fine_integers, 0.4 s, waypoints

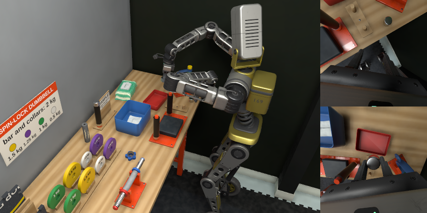R 518 -85 193, 16 6 -99, 34 -94 0, 35. L 260 -49 136, 26 -22 -94, -64 -76 0, 58. Base. Camera -42 1367 1183, 29 -73 -62, -92 -39 2
51835,-8480,19347,-30576,-5311,-2640,3550,25985,-4879,13630,28005,-10233,4924,5800,0,0,0

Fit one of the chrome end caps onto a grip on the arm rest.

45131,117,23590,-30554,-5320,-2598,2559,26001,-4859,13627,28012,-10216,4927,5800,10,11,4
